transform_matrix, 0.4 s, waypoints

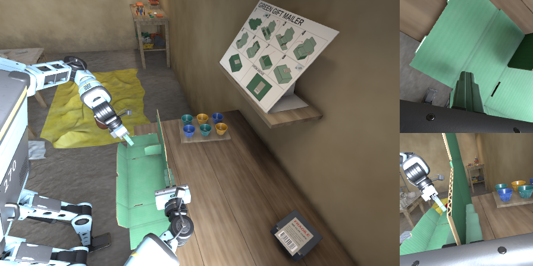R 547 -89 946, 3 100 0, 100 -3 1, 2. L 415 229 817, 37 -15 -92, 29 -92 27, 0. Base. Camera 494 -507 1553, 26 67 -69, 95 -31 6
right matrix: -0.010 0.999 0.034 0.547 -0.003 -0.034 0.999 -0.089 1.000 0.010 0.003 0.946; gripper: 0.002
left matrix: 0.883 0.287 0.372 0.415 0.363 -0.920 -0.151 0.229 0.299 0.268 -0.916 0.817; gripper: 0.000
base: 0.000 0.000 0.000

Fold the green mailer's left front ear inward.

right matrix: -0.001 1.000 0.031 0.545 -0.006 -0.031 0.999 -0.089 1.000 0.001 0.006 0.940; gripper: 0.000
left matrix: 0.913 0.169 0.371 0.353 0.216 -0.972 -0.089 0.252 0.346 0.162 -0.924 0.815
